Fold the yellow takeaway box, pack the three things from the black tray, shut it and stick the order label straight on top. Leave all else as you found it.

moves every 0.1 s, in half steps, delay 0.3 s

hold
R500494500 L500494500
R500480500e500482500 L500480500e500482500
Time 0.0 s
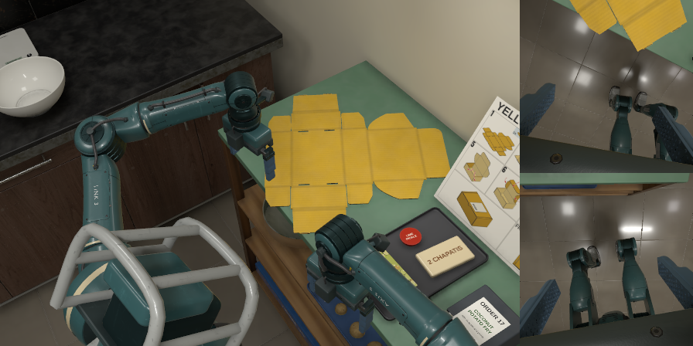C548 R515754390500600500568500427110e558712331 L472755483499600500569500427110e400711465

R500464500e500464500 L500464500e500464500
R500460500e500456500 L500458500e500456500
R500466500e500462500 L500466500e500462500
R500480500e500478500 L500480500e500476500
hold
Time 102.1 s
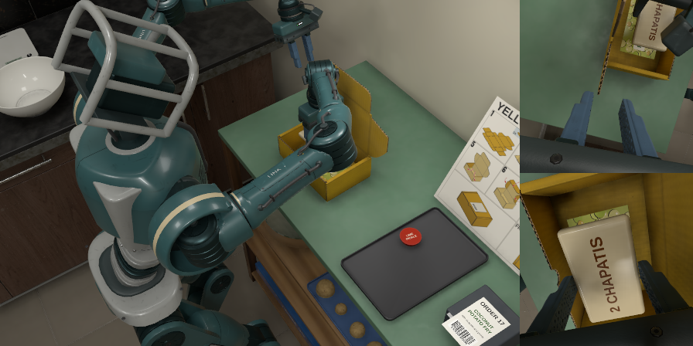C548 R515787532500600499583501556069e516719460 L505759576517595474418499443030e421710582

R500556500
R499546498
R500532500e498512501
R500522500e497504503
R500516500500500500507
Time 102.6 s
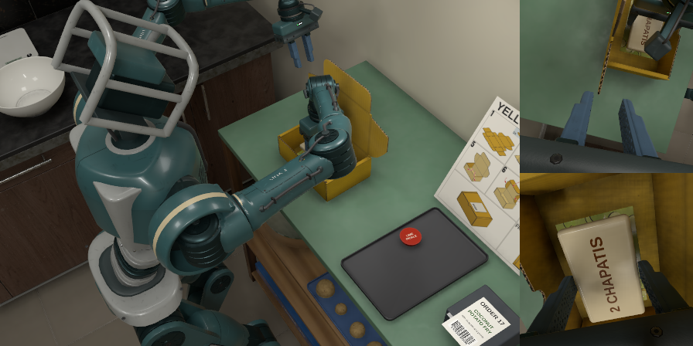C548 R515800532500600499583501555069e516725461 L505759576517595474418499443030e421710582

hold
R500504500
hold
hold
hold
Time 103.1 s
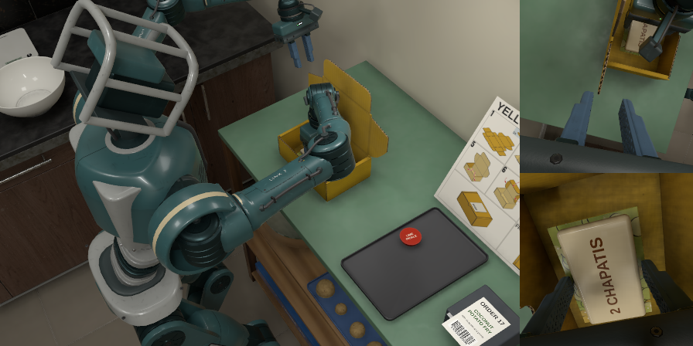C548 R515805532500600499583501555076e515728461 L505759576517595474418499443030e421710583

R500468500
R502436499500500500497
R505418491
R510422478500500500497
R526442449500500500497e525454448
R539468424500500500497
R549486408500500500497
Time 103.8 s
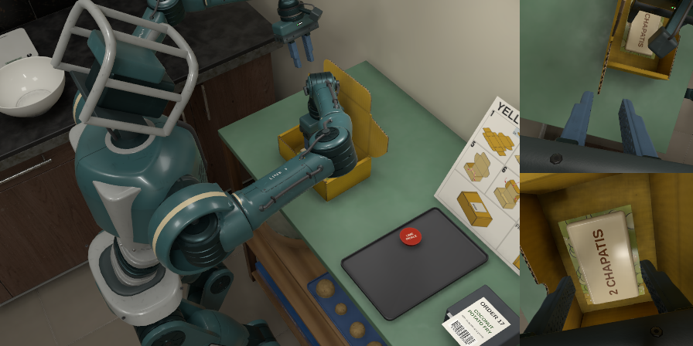C548 R516794531500600499583500555073e516722459 L505759576517595474418499443030e421710583

R555494406498500501497
R556498403498500501497e527494407
R557500405500500500497e520492411
R559502406500500500497e514498408
R563506409e510504417
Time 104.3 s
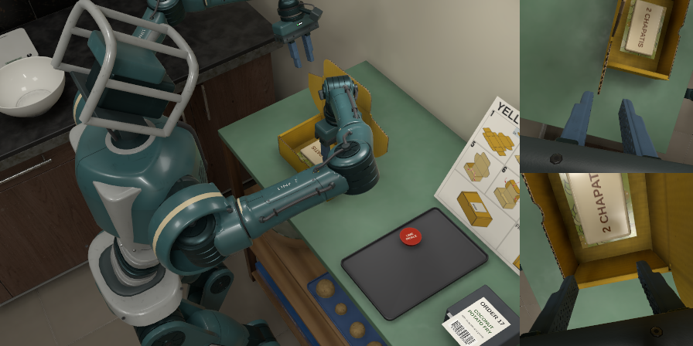C548 R526785512500600500583500555066e525715439 L505759576517595474418499443030e421710582

R566512412e505508426
R570518417e502512434
R577524427e501520447
R580530434e502524464
R577542436e500524470
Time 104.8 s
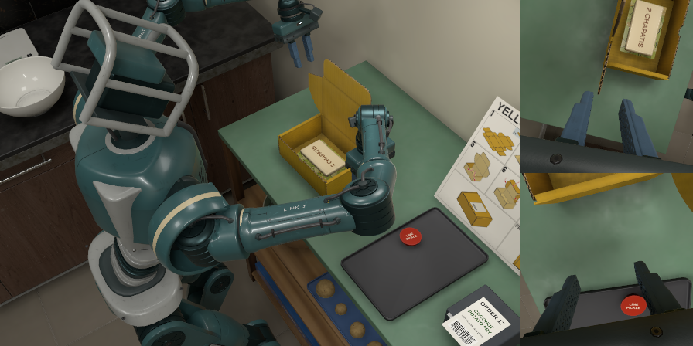C548 R542786487500600500583500556061e529715416 L505759576517595474418499443030e421710582

R565546439500500500500e500526476
R538532462e499518483
R514510487e499506494
Re500500500
hold
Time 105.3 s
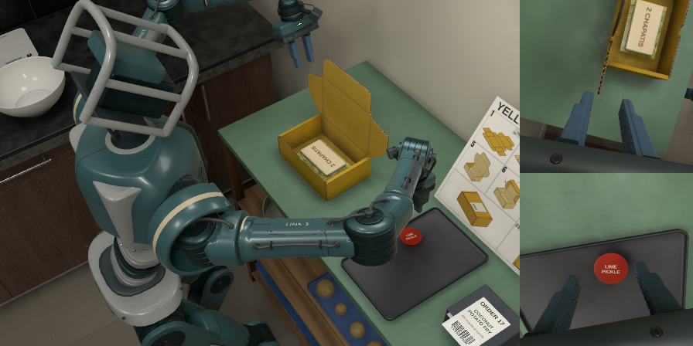C548 R562796468500600500583500556061e529721405 L505759576517595474418499443030e421710583

hold
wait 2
R499500503
hold
R498500501
hold
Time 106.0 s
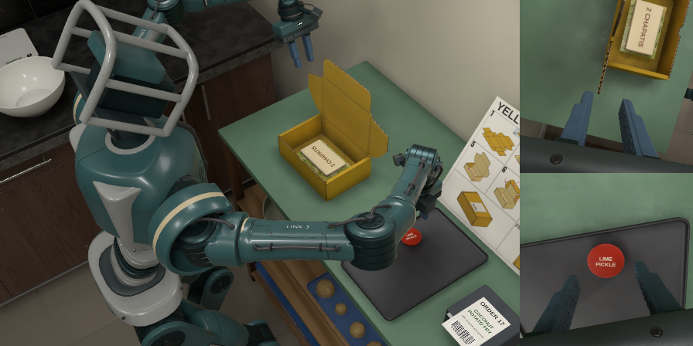C548 R564797467500600500583500556061e529722404 L505759576517595474418499443030e421710582

hold
R499520498
R498542496
R498550496
R498546496
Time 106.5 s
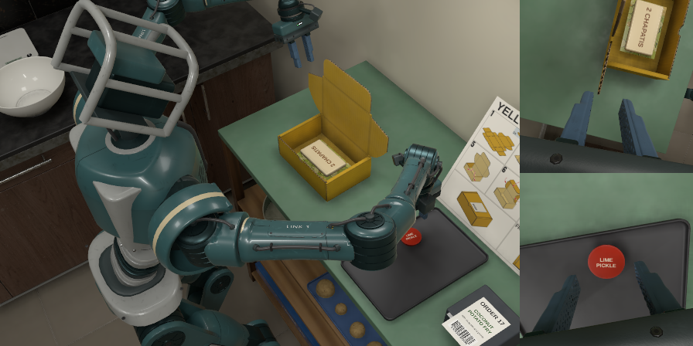C548 R563797467500600500583500556061e529722404 L505759576517595474418499443030e421710582

R499536498
R500526500
R498514501
hold
R500500500
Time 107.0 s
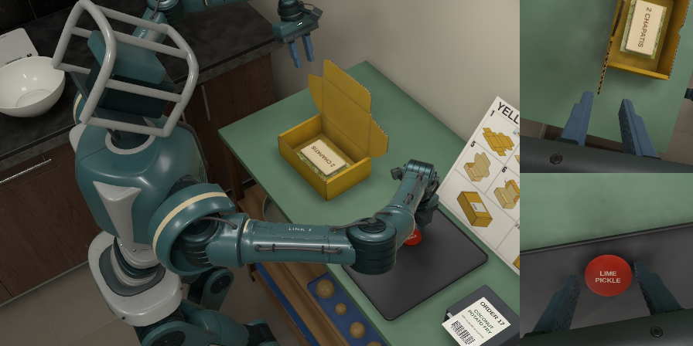C548 R563809466500600500583500556061e529727405 L505759576517595474418499443030e421710582

R502500499500500500497
hold
R500500500500500500497
hold
R500500500500500500497
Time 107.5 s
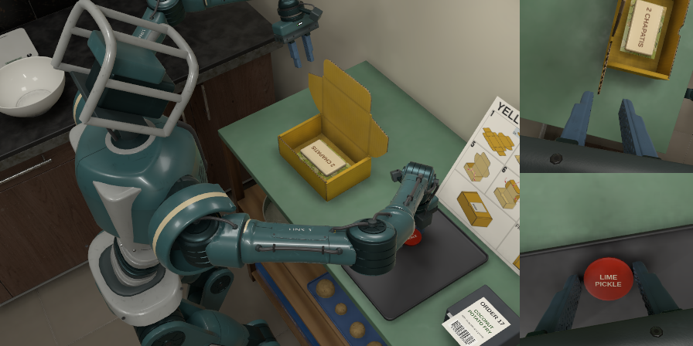C548 R563810466500600499583500556058e529728405 L505759576517595474418499443030e421710582

hold
R500500500500500500497
hold
hold
R500500500500500500497
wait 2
R501480502e499486498
R499460503e498474496
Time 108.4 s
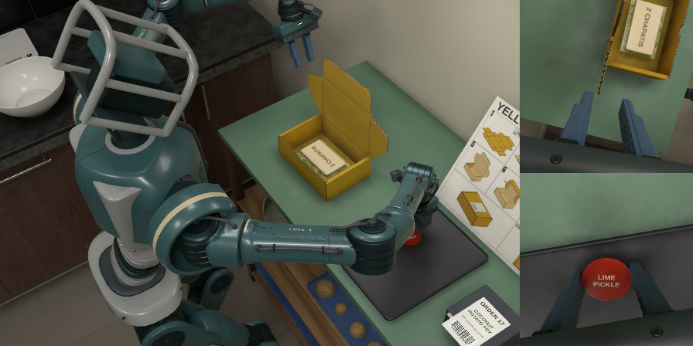C548 R563810466500600499583500556051e529728405 L505759576517595474418499443030e421710582

R490444507
R478440514
R459438531
R439446544
R429454557e499468529
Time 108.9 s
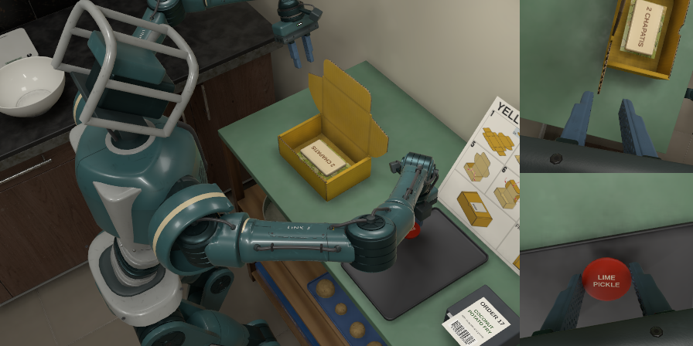C548 R562801467500600500583500556051e529724405 L505759576517595474418499443030e421710582

R429462566
R433474577
R435484585
R437492591e497492582
R440496592e491492589
